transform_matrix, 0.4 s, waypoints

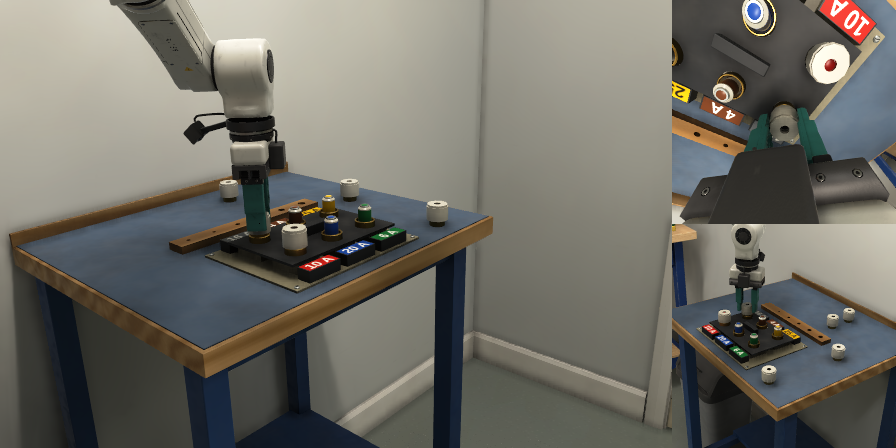R 646 -77 62, -1 0 -100, -16 99 0, 34. Base. Camera 334 826 373, 20 -93 -32, -98 -20 -3
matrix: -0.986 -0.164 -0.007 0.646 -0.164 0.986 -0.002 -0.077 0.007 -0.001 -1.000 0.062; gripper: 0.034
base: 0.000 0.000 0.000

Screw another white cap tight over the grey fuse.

matrix: -0.713 0.702 -0.003 0.647 0.702 0.713 0.000 -0.076 0.002 -0.002 -1.000 0.061; gripper: 0.044
